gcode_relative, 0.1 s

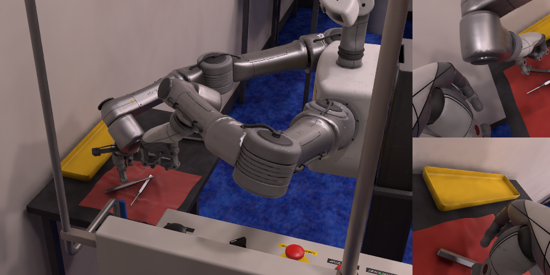R 646 177 55, 0 0 -100, 51 -86 0, 14, tips 16 29 122, 18 73 123, 7 47 80, -11 43 71. L 472 320 215, 0 0 -100, -100 -8 0, 10, tips 17 -32 122, 18 -70 124, 7 -47 80, -11 -43 71. Base. Camera 49 1444 1067, 22 -81 -54, -96 -26 1

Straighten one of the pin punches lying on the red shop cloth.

T1 G91 G1 X0.9 Y0.3 Z-8.0 A0.0 B0.0 C1.5 S14.8
